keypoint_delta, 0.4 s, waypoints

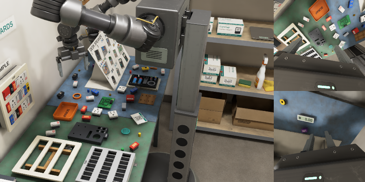R -274 989 1867, 0 100 0, -23 0 97, 36. L -278 720 1215, 0 100 0, 86 0 51, 110. Base. Camera 1045, 1 56 83, 100 -2 0

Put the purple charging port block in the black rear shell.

R497500489501500505505500494 L500500500 B500500500
